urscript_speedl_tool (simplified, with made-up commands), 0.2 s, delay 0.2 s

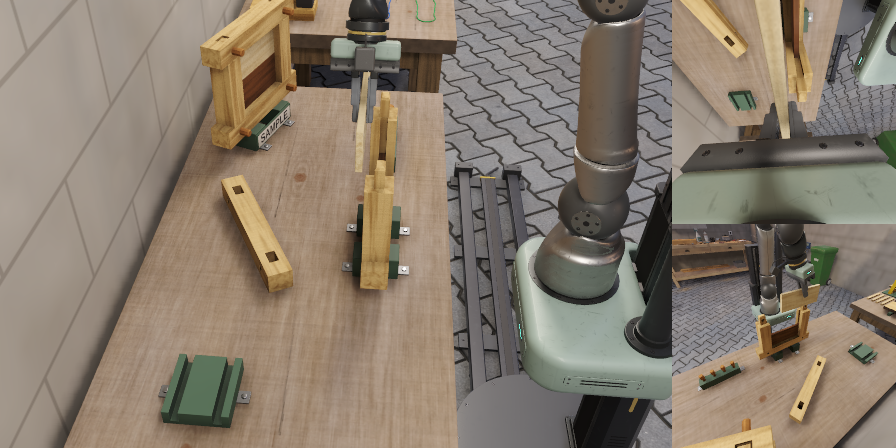R 46 642 1038, -4 93 -36, 100 1 -9, 12. Base. Camera 1006, 0 65 76, 100 0 0

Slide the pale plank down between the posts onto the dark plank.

speedl(in_tool([0.094, 0.056, -0.011, 0.00, 0.00, 0.00]), a=5)
rq_move(254)
set_base([0.000, 0.000, 0.00])
